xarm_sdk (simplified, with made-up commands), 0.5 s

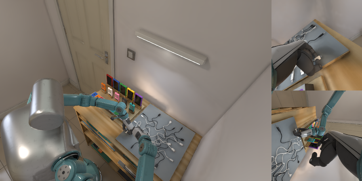R 498 -245 1043, 72 14 -68, -20 98 -1, 16, tips 17 25 107, 17 69 108, 7 43 74. L 498 -95 808, -13 -4 -99, -26 97 0, 0, tips 18 -35 105, 19 -55 107, 6 -43 70. Base. Camera 134 -504 1843, 49 50 -71, 77 -63 9
right.set_servo_cartesian([498.0, -245.3, 1043.4, -179.4, 47.0, -168.0])
right.set_gripper_position(142)
right.move_thumb(17.2, 25.0, 106.6)
right.move_index(17.1, 68.7, 107.7)
right.move_middle(6.6, 43.3, 73.8)
left.set_servo_cartesian([497.8, -95.3, 808.4, -179.8, -8.0, -165.1])
left.set_gripper_position(0)
left.move_thumb(17.7, -34.9, 105.1)
left.move_index(19.2, -55.5, 106.7)
left.move_middle(6.3, -43.4, 70.4)
base.move(0.0, 0.0, 0.0)

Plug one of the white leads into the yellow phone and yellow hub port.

right.set_servo_cartesian([498.1, -245.4, 1043.4, -179.4, 47.0, -168.0])
right.set_gripper_position(143)
right.move_thumb(16.5, 25.4, 106.6)
right.move_index(16.8, 68.6, 107.6)
right.move_middle(6.6, 43.7, 73.7)
left.set_servo_cartesian([490.0, -97.3, 841.3, -179.9, -8.0, -165.3])
left.move_thumb(18.5, -42.9, 101.7)
left.move_index(20.7, -46.5, 102.6)
left.move_middle(6.4, -43.5, 64.5)
base.move(-0.2, 0.0, 0.0)
